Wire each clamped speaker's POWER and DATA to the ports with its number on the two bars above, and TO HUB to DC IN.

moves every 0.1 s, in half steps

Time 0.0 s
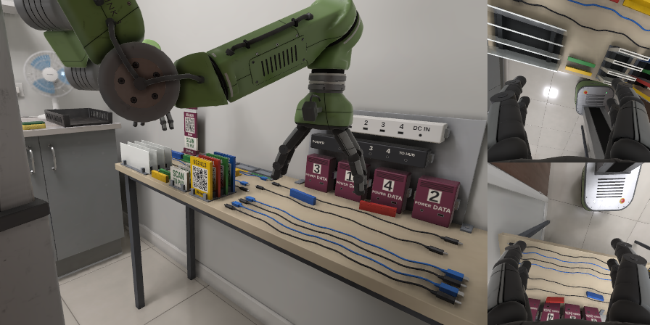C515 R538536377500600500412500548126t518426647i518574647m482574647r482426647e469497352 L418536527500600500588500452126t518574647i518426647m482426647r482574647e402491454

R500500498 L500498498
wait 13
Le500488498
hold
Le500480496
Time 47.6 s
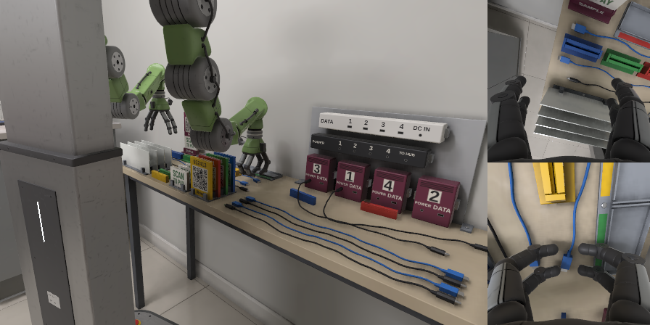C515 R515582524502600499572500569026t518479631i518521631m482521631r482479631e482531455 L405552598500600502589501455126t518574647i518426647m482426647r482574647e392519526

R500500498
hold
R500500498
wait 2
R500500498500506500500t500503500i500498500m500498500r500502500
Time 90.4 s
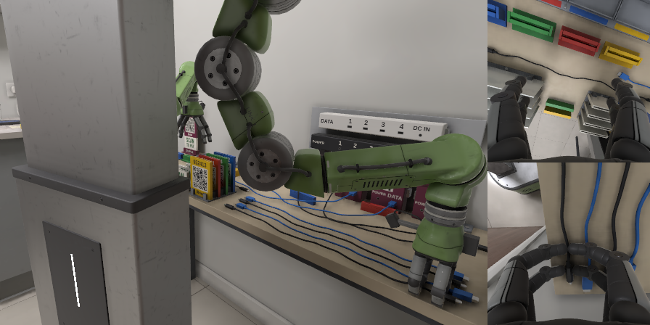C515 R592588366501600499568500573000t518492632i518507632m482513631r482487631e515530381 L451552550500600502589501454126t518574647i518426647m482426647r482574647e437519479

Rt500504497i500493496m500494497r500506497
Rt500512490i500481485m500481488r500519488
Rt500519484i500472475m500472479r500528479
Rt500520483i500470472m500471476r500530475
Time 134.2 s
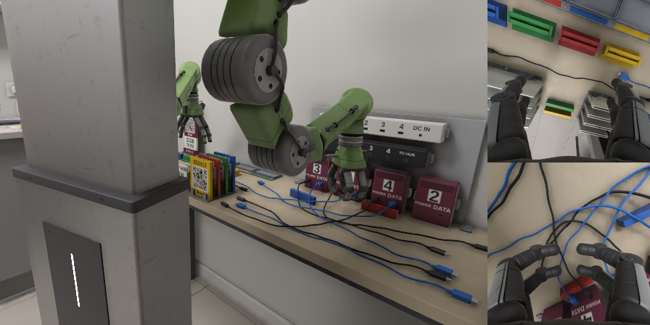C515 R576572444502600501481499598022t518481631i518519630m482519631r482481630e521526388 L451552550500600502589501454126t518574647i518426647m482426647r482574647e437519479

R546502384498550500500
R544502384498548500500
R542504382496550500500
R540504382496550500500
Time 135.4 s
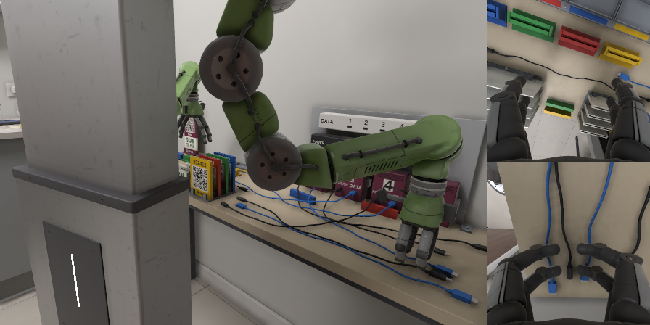C515 R594582385501600499565500576022t518481631i518519630m482519631r482481630e517529381 L451552550500600502589501454126t518574647i518426647m482426647r482574647e437519479

hold
hold
R500498500
hold
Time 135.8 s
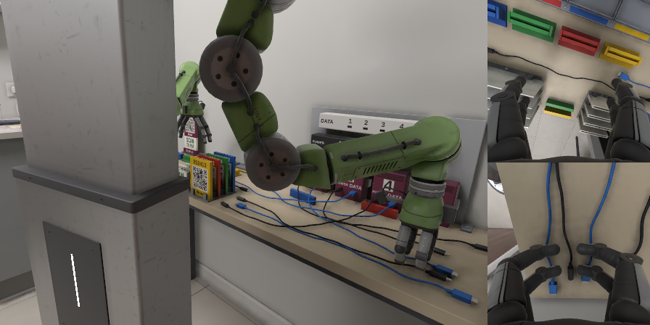C515 R594583385501600499565500576022t518481631i518519630m482519631r482481630e517529381 L451552550500600502589501454126t518574647i518426647m482426647r482574647e437519479

hold
R500508500
R502514502
R500518502
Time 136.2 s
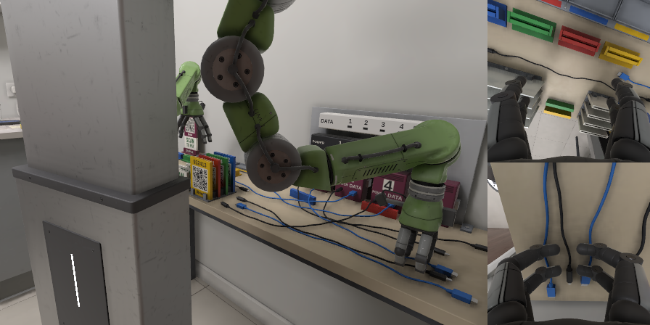C515 R594584385501600499565500576022t518481631i518519630m482519631r482481630e517530381 L451552550500600502589501454126t518574647i518426647m482426647r482574647e437519479

R500516500
R498512498
R500508496
R505506492
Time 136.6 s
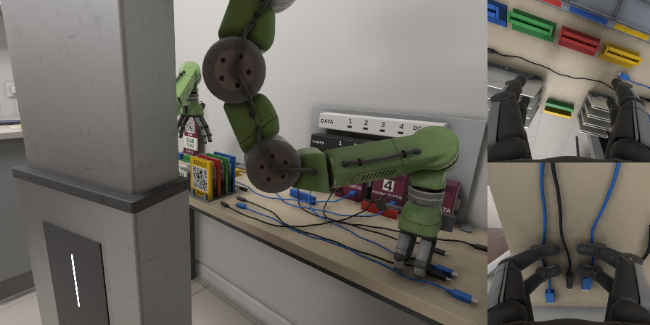C515 R594587385501600499565500576022t518481631i518519630m482519631r482481630e517530381 L451552550500600502589501454126t518574647i518426647m482426647r482574647e437519479

R515502487
R519500482
R517500482
R511500489
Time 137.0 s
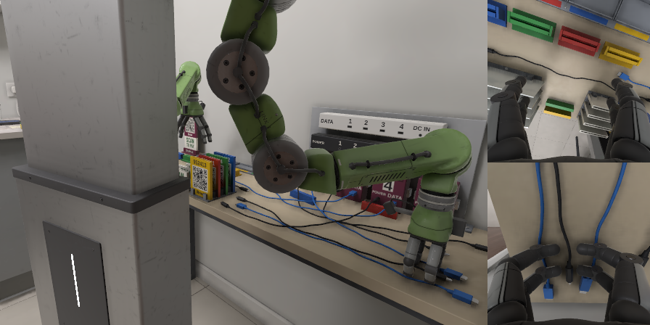C515 R598588382501600499565500576022t518481631i518519630m482519631r482481630e520530381 L451552550500600502589501454126t518574647i518426647m482426647r482574647e437519479

R504500496
hold
hold
hold
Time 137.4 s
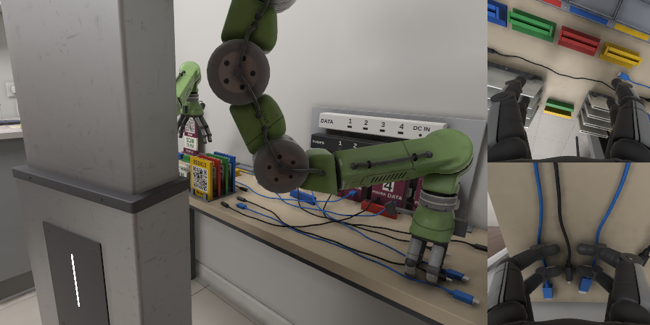C515 R598588382501600499565500576022t518481631i518519630m482519631r482481630e520530381 L451552550500600502589501454126t518574647i518426647m482426647r482574647e437519479

hold
hold
R498502498
hold
hold
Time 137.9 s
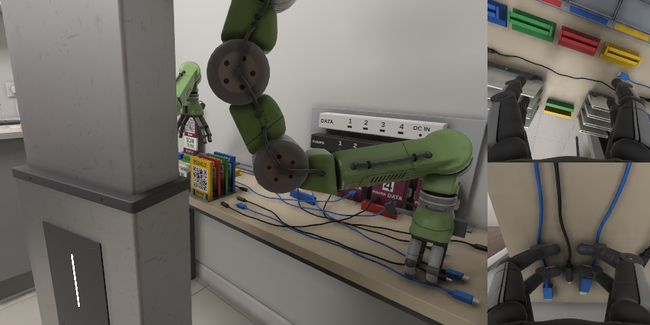C515 R598588382501600499565500576021t518481630i518519630m482519631r482481630e520530381 L451552550500600502589501454126t518574647i518426647m482426647r482574647e437519479

hold
hold
Rt500504500i500495500m500495499r500505500
Rm500495500
Rt500504500m500495500
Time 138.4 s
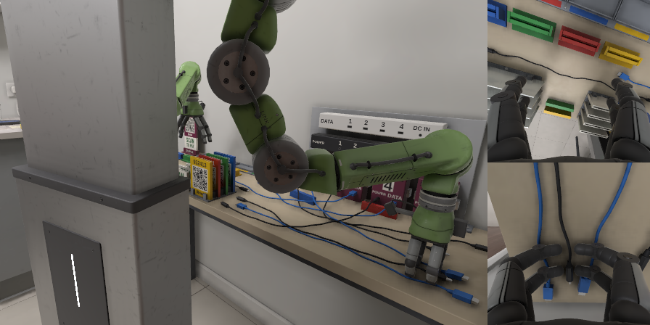C515 R598588382501600499565500576014t518485630i518515630m482515631r482485630e520530381 L451552550500600502589501454126t518574647i518426647m482426647r482574647e437519479

R500500500t500503500i500496500m500495500r500505500
Rt500503500i500496500m500495500r500505500
Rt500503500i500496500m500495500r500505500
Rt500503501i500496501m500500499r500499500
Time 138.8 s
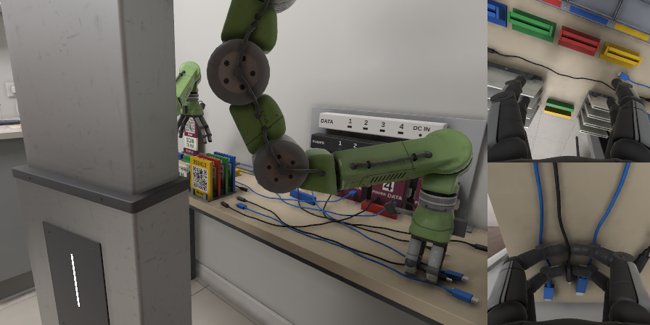C515 R598588382501600499565500576006t518488630i518510630m482512631r482487631e520530381 L451552550500600502589501454126t518574647i518426647m482426647r482574647e437519479

Rt500504500i500496500m500501499
Rt500504500i500495500
Rt500504500i500495500
Rt500504500i500495500
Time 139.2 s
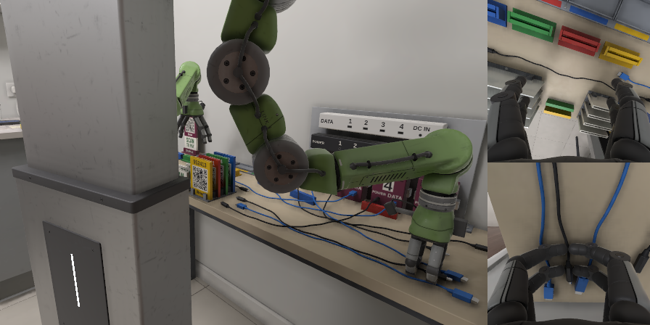C515 R598588382501600499565500576000t518491631i518508631m482513630r482486631e520530381 L451552550500600502589501454126t518574647i518426647m482426647r482574647e437519479

Rt500504499i500494499
Rt500504497i500493495m500494497r500507496
Rt500512491i500481486m500481489r500520488
Rt500519484i500472475m500472479r500528478
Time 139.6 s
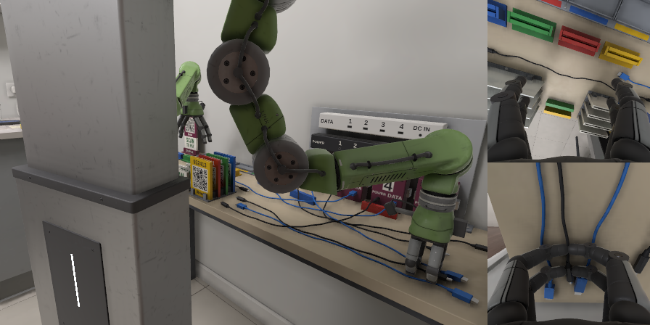C515 R598588382501600499565500576000t518494629i518504629m482511629r482489629e520530381 L451552550500600502589501454126t518574647i518426647m482426647r482574647e437519479

Rt500520483i500470473m500472477r500529477
Rt501518485i500472475m500472477
Ri500473476
hold
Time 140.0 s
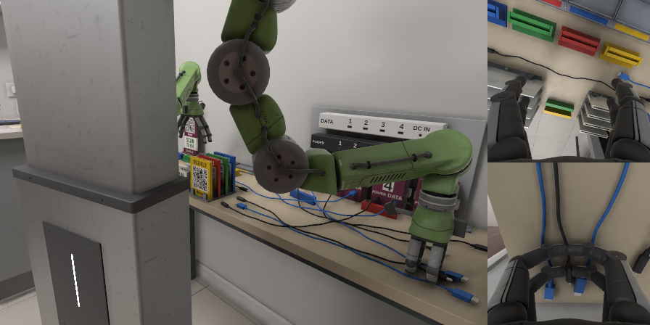C515 R598588382501600499565500576000t519495629i518504629m482511629r482489629e520530381 L451552550500600502589501454126t518574647i518426647m482426647r482574647e437519479

Rt499518486
hold
hold
hold
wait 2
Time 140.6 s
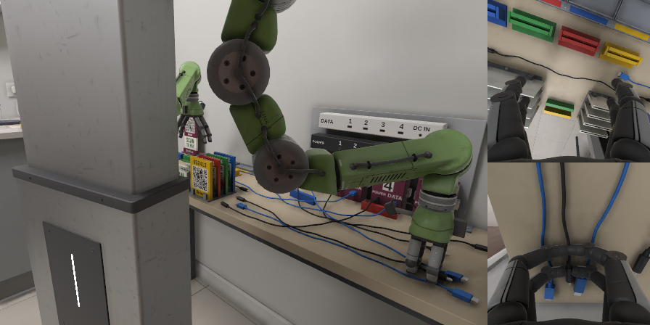C515 R598588382501600499565500576000t518495629i518504629m482511629r482489629e520530381 L451552550500600502589501454126t518574647i518426647m482426647r482574647e437519479

hold
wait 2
R496488500
R494478503
R492468505
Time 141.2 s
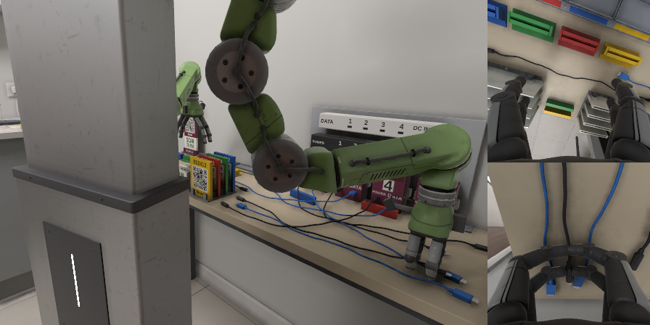C515 R597585382501600499565500576000t518495629i518504629m482511629r482489629e520530381 L451552550500600502589501454126t518574647i518426647m482426647r482574647e437519479

R492462505
R492468505
R494478503
hold
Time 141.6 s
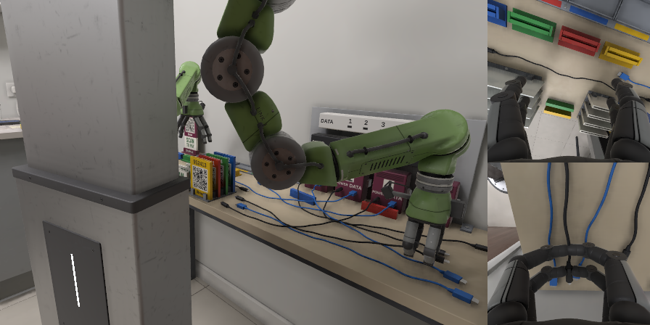C515 R596579383502600499565500576000t518495629i518504629m482511629r482489629e519529382 L451552550500600502589501454126t518574647i518426647m482426647r482574647e437519479

hold
hold
hold
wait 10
R503488510500486500500
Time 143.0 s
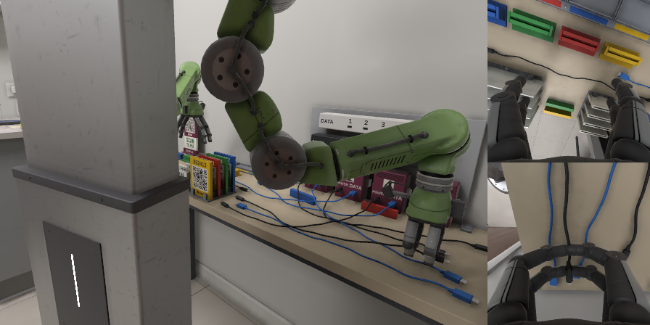C515 R596579384501600499564500577000t518495629i518504629m482511629r482489629e519529382 L451552550500600502589501454126t518574647i518426647m482426647r482574647e437519479

R506478522500472500500
R509476533500460500500
R511478539500450500500
R514484545502446500500
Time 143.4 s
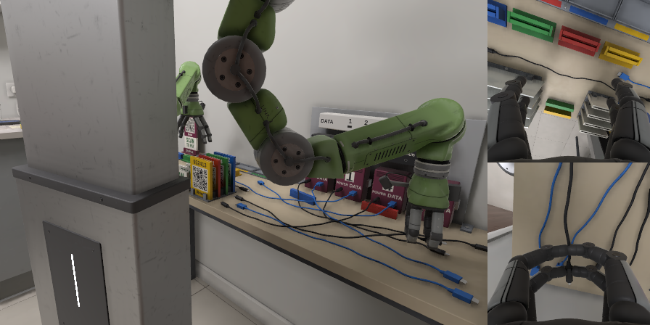C515 R598575390502600498541501591000t518495629i518504629m482511629r482489629e522527382 L451552550500600502589501454126t518574647i518426647m482426647r482574647e437519479

R514490547502448500500
R516494547500448500500
R516498547500446500500
R516500549502446500500
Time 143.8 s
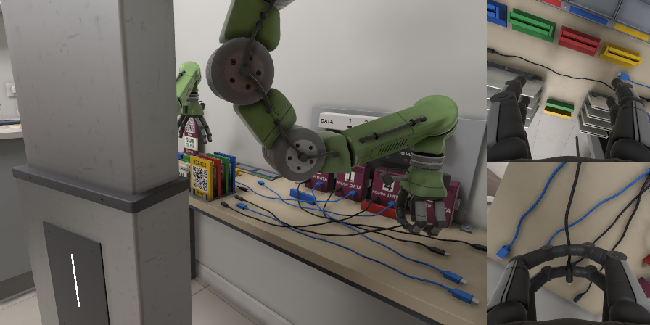C515 R602574402501600499497501600000t518495629i518504629m482511629r482489629e527526384 L451552550500600502589501454126t518574647i518426647m482426647r482574647e437519479

R518502549502448500500
R520502548500448500500
R520502548502446500500
R522502548502446500500
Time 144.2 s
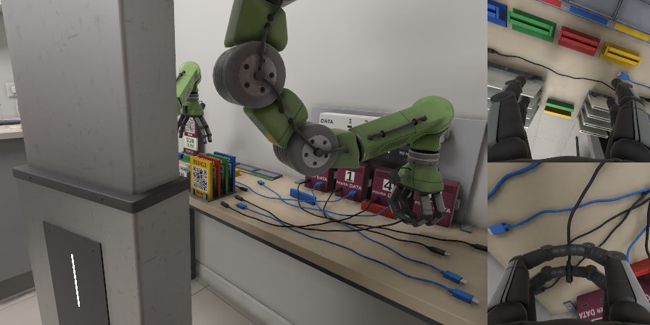C515 R606575413501600500458500591000t518495629i518504629m482511629r482489629e533524387 L451552550500600502589501454126t518574647i518426647m482426647r482574647e437519479

R526502546502448498500e532486519
R530508550502450498500e536486523
R537514553502454498500e542488526
R543522554502468498500e547490528
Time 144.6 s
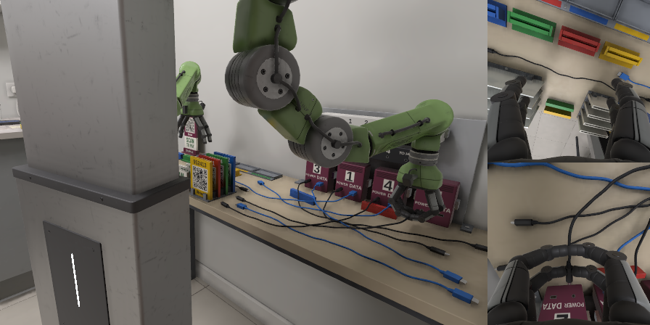C515 R614577425501600501429500570000t518495629i518504629m482511629r482489629e541521392 L451552550500600502589501454126t518574647i518426647m482426647r482574647e437519479

R547528552504486496500
R538526541504496496500
R527518528
R513508513
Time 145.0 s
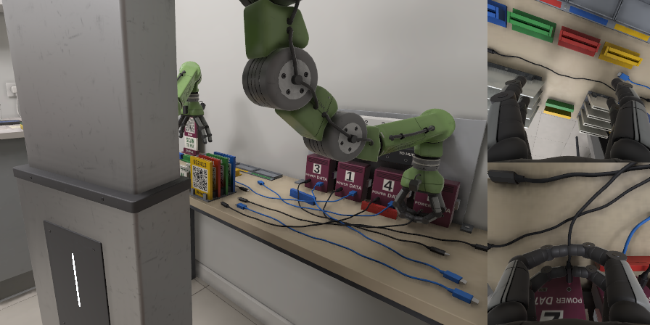C515 R621583433503600502426500567000t518495629i518504629m482511629r482489629e549520398 L451552550500600502589501454126t518574647i518426647m482426647r482574647e437519479

hold
hold
hold
hold
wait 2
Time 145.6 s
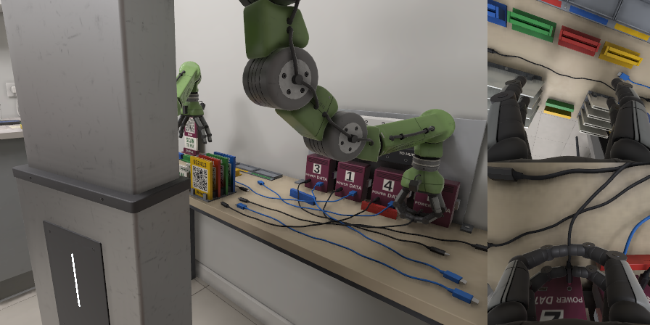C515 R622583433503600503426500568000t518495629i518504629m482511629r482489629e550520398 L451552550500600502589501454126t518574647i518426647m482426647r482574647e437519479

hold
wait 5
R502494502
R506492505
R507496507
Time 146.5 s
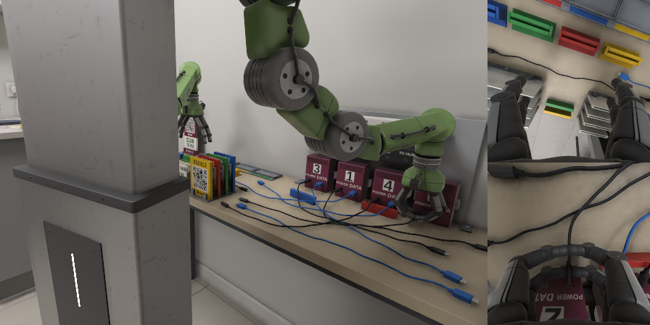C515 R622582434503600503426500568000t518495629i518504629m482511629r482489629e550519398 L451552550500600502589501454126t518574647i518426647m482426647r482574647e437519479

R505502506
R504502504
R504502504
R502500504502500500500
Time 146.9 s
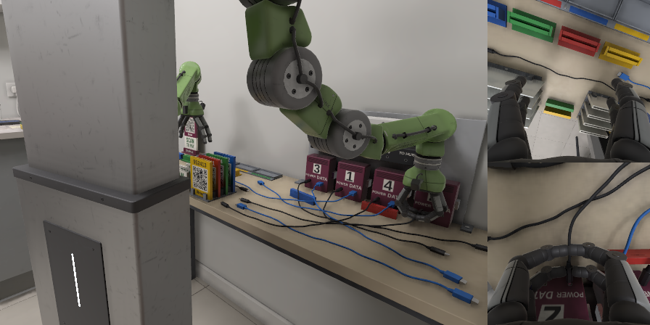C515 R624583435503600503426500568000t518495629i518504629m482511629r482489629e552518399 L451552550500600502589501454126t518574647i518426647m482426647r482574647e437519479

R503496506502500498500
R506496505504500498500
R509496507504500496500
R511494511
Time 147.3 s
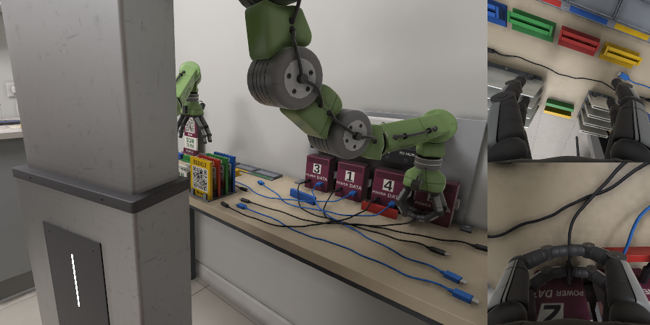C515 R624583436504600505426500568000t518495629i518504629m482511629r482489629e552519399 L451552550500600502589501454126t518574647i518426647m482426647r482574647e437519479

R511494513502500498500
R513494513502500498500
R513492511
R513492511
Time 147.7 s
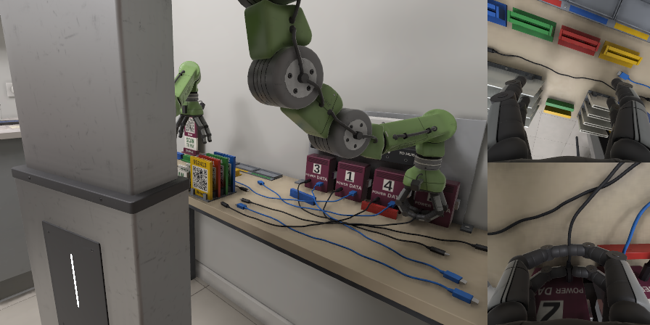C515 R625582437505600506427500568000t518495629i518504629m482511629r482489629e553518400 L451552550500600503589501454126t518574647i518426647m482426647r482574647e437519479

hold
hold
R509492507t501516487i500475479m500474480r500526480
R504492502t501506495i500488491m500485491r500515491
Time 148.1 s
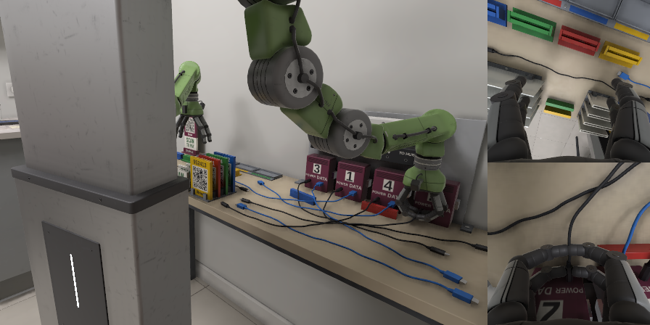C515 R625582437505600506427500568000t518495629i518504629m482511629r482489629e553519400 L451552550500600502589501454126t518574647i518426647m482426647r482574647e437519479

R502494500t500494500i500506499m500500499r500500499
R502494500t500489502i500513502m500506502r500494502
R502494502t500488503i500514503m500507502r500493502
R500490500t500492502i500512503m500506502
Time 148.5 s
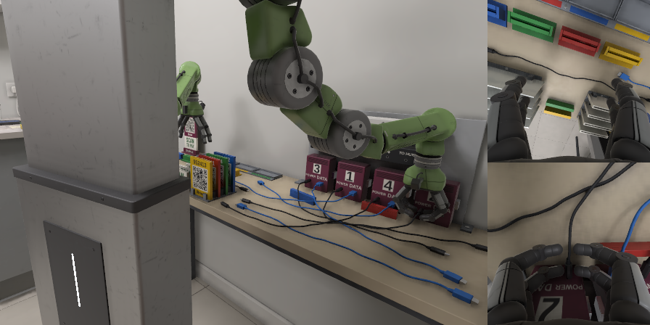C515 R625582437506600506426500568017t518483631i518516631m482516631r482484631e552519400 L451552550500600502589501455126t518574647i518426647m482426647r482574647e437519479

R487474485498500502500t500498500i500504500m500502500r500498500
R472456474496498504500i500500499
R439454471495486506500t500501500r500501500
R412464476493472507500t500501500i500498500
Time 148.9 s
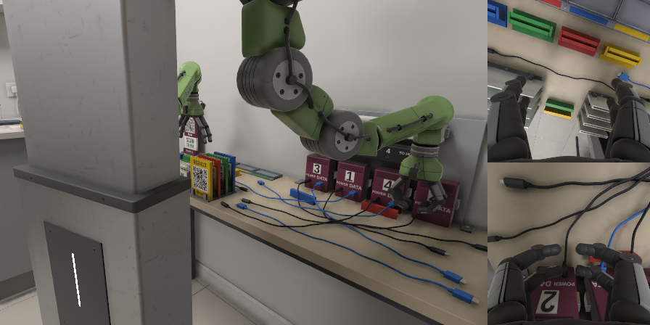C515 R617574432503600503422500562019t518483631i518517630m482517630r482483631e547519397 L451552550500600502589501454126t518574647i518426647m482426647r482574647e437519479

R395478495494458505500
R389490516496448502500
R388498530498444502500
R391500538500444502500
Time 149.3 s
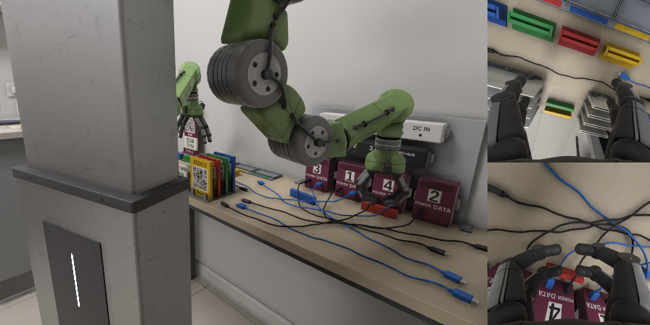C515 R593572436501600502404501529017t518483631i518516630m482517630r482483631e531521392 L451552550500600502589501454126t518574647i518426647m482426647r482574647e437519479

R393500541500446502500
R393502543500446502500
R393502543500446502500
R393502543500448502500
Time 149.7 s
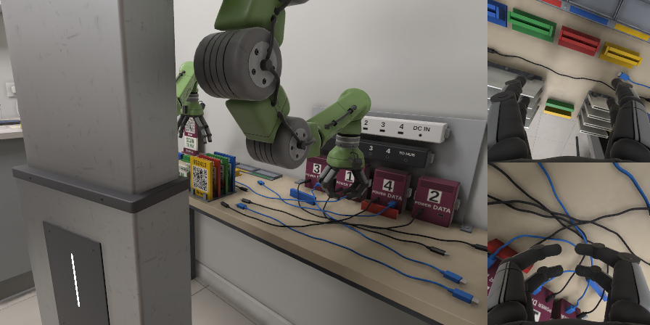C515 R571572446501600501400501490017t518483631i518516630m482517630r482483631e521522388 L451552550500600502589501454126t518574647i518426647m482426647r482574647e437519479

R391504544500448502500
R391504544500446502500
R391504540500446502500
R390504532502446502500e489496487
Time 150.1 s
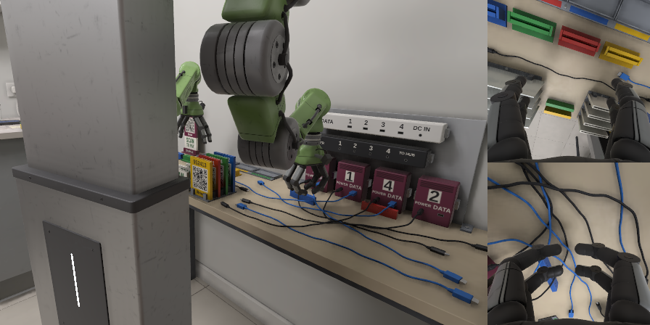C515 R551573454500600501410501457017t518483631i518516630m482517630r482483631e516522385 L451552550500600502589501454126t518574647i518426647m482426647r482574647e437519479

R390508524502446502500e491496485
R389514518500448504500e493500487
R403522511500454502500e497506490
R420532507500460502500e497508492
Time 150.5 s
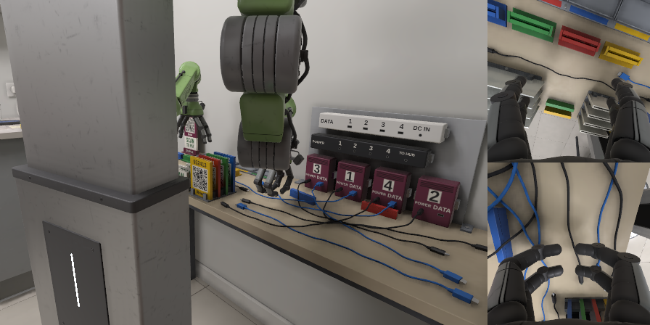C515 R526577458500600501434501425017t518483631i518516630m482517630r482483631e514522382 L451552550500600502589501454126t518574647i518426647m482426647r482574647e437519479

R448536503502474502500
R472534500502486502500
R488522499
R496510498500498502500
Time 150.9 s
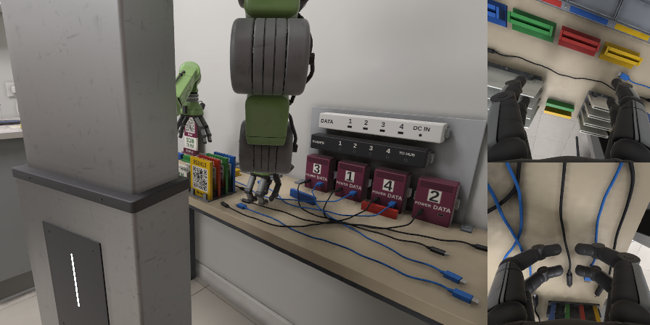C515 R520583459499600501442500419017t518483631i518516630m482517630r482483631e514524381 L451552550500600502589501454126t518574647i518426647m482426647r482574647e437519479

hold
hold
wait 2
R504506498t500498500i500503500m500502500r500497500
R504514498
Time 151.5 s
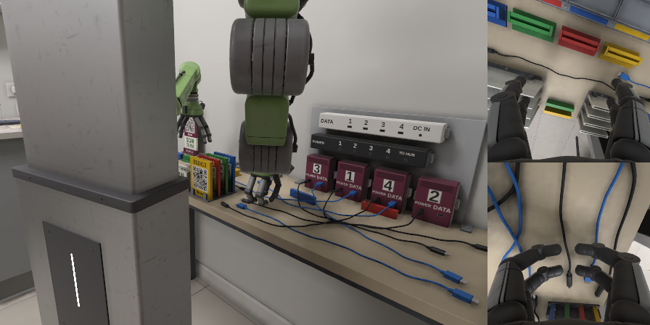C515 R520583459499600501442500418018t518483631i518517631m482517630r482483631e514524381 L451552550500600502589501454126t518574647i518426647m482426647r482574647e437519479

R502518498500500502500t500498500
R502516498
R502512498
R498508498
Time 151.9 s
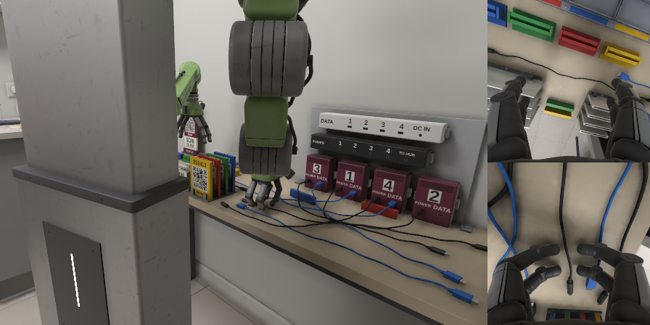C515 R521587459498600501442499418022t518481631i518519631m482519630r482481631e514525381 L451552550500600502589501454126t518574647i518426647m482426647r482574647e437519479

R492504503
R485502509
R481500512
R481500512
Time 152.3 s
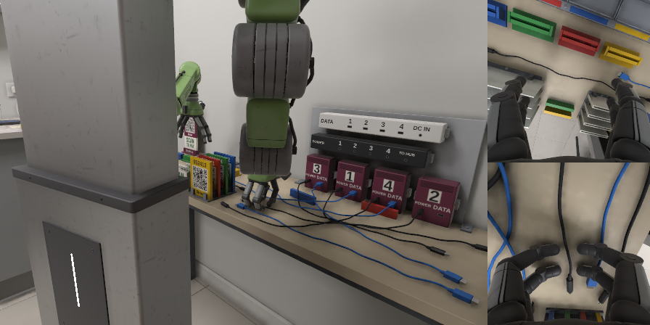C515 R518588461498600501442499418022t518481631i518519631m482519630r482481631e514525383 L451552550500600502589501454126t518574647i518426647m482426647r482574647e437519479

R483498512
R481498512
R481500512
R483500512
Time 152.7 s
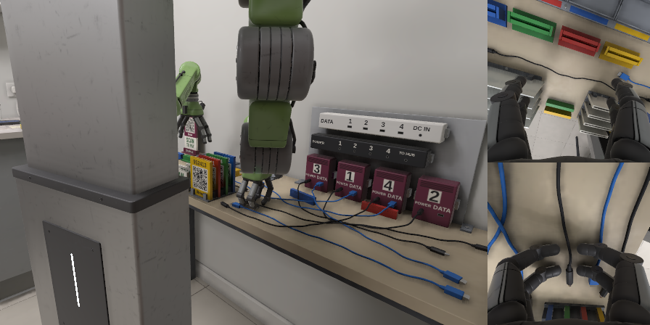C515 R514588464498600501442500418022t518481631i518519631m482519630r482481631e514525386 L451552550500600502589501454126t518574647i518426647m482426647r482574647e437519479

R488500505
R496502500
hold
hold
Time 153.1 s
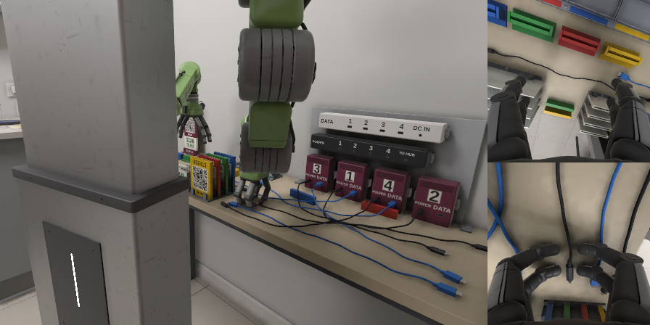C515 R513588465498600501442499418022t518481631i518519631m482519630r482481631e514525387 L451552550500600502589501454126t518574647i518426647m482426647r482574647e437519479

Rm500501501
hold
hold
hold
hold
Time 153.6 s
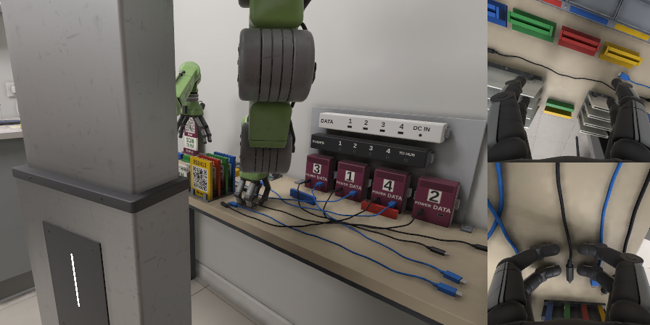C515 R513588465498600501442499418022t518481631i518519631m482519631r482481631e514525387 L451552550500600502589501454126t518574647i518426647m482426647r482574647e437519479

R502500496
hold
hold
hold
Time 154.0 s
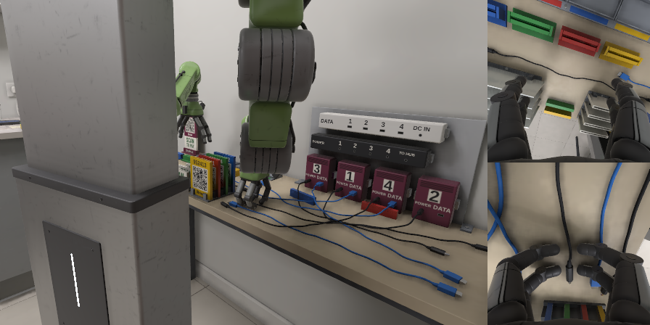C515 R513588464498600501442499418022t518481631i518519631m482519631r482481631e514525386 L451552550500600502589501454126t518574647i518426647m482426647r482574647e437519479

Rt500505500i500495500m500495500r500505500
hold
Ri500495500m500494500r500505500
Rt500503500i500495500m500494499r500506499
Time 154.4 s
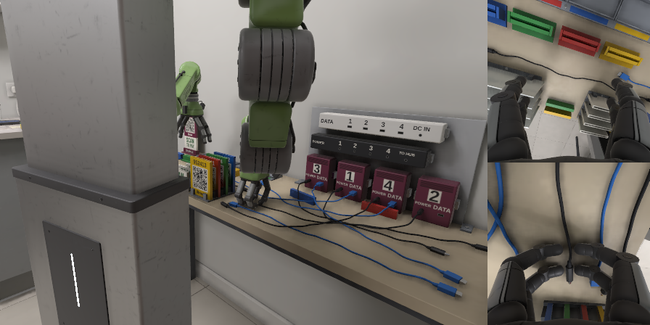C515 R513588464498600501442500418013t518486630i518515631m482515631r482485631e514525386 L451552550500600502589501454126t518574647i518426647m482426647r482574647e437519479

Ri500495500m500494499
Rt500503500i500495500m500495500r500505500
Rt500503500i500495500m500500499r500499500
Rt500504500i500495500m500500499r500500499
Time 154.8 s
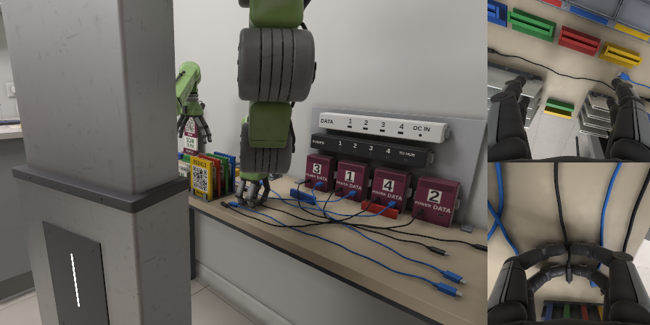C515 R513588464498600501442500418005t518489631i518509631m482512631r482487631e514525386 L451552550500600502589501454126t518574647i518426647m482426647r482574647e437519479

Rt500504500i500495500r500500499
Rt500504500i500495500
Rt500504500i500494500
Rt500505499i500497499
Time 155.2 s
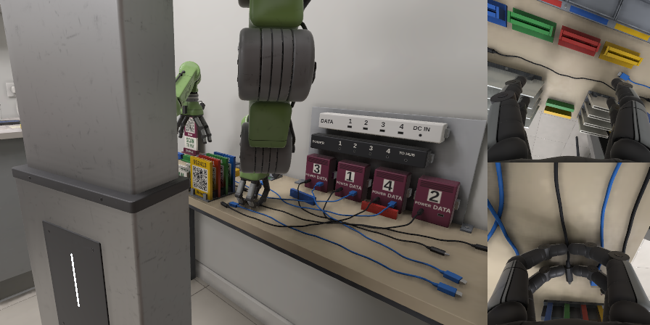C515 R513588464498600501442500418000t518491632i518507632m482513631r482486631e514525386 L451552550500600502589501454126t518574647i518426647m482426647r482574647e437519479

Rt500504497i500492495m500493497r500507497
Rt500512490i500480485m500481488r500520488
Rt500519484i500471474m500472478r500529478
Rt500520483i500470472m500471475r500530475
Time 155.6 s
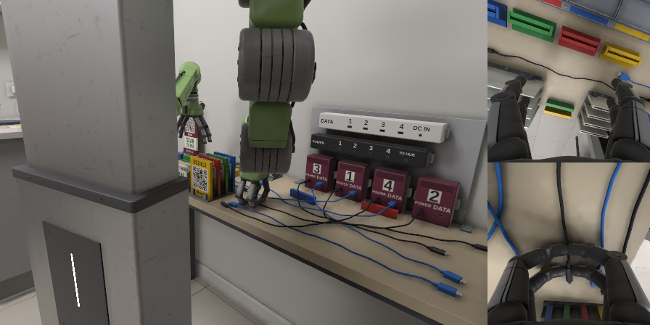C515 R513588464498600501442499418000t518494629i518504630m482510630r482489630e514525386 L451552550500600502589501454126t518574647i518426647m482426647r482574647e437519479

Rt500519485i500472474m500471476r500529476
hold
hold
hold
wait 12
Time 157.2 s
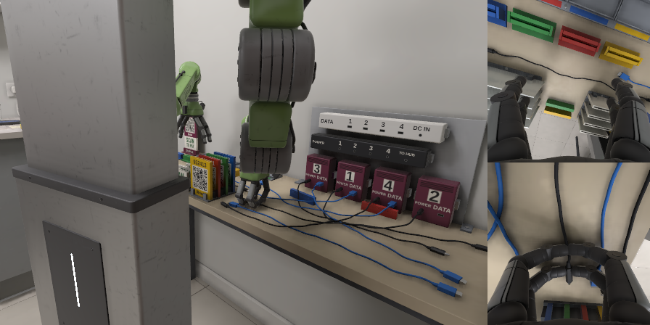C515 R513588464498600501442500418000t518495629i518504630m482510629r482489629e514525386 L451552550500600502589501454126t518574647i518426647m482426647r482574647e437519479

R504470498500502500500
R510442497500508500500
R532428495500524500500
R553428491500542500500
